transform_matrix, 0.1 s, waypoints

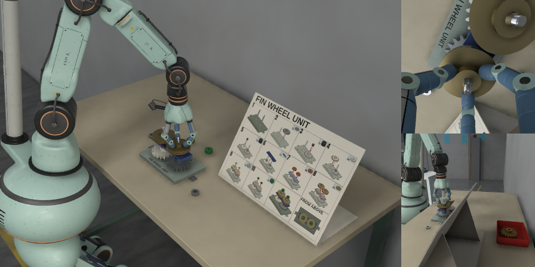R 296 -175 961, 0 0 -100, 100 1 0, 33, tips 0 -25 146, 21 12 146, -21 12 146. Base. Camera -530 -1317 1883, 53 66 -54, 78 -62 1
matrix: -0.013 1.000 0.000 0.296 1.000 0.013 0.005 -0.175 0.005 0.000 -1.000 0.961; gripper: 0.033; thumb: 0.000 -0.025 0.146; index: 0.021 0.012 0.146; middle: -0.021 0.012 0.146
base: 0.000 0.000 0.000

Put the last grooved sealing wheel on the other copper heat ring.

matrix: 0.000 1.000 -0.009 0.296 1.000 0.001 0.005 -0.175 0.005 -0.009 -1.000 0.981; gripper: 0.046; thumb: 0.000 -0.031 0.146; index: 0.026 0.015 0.147; middle: -0.028 0.016 0.146
base: 0.001 -0.001 0.000
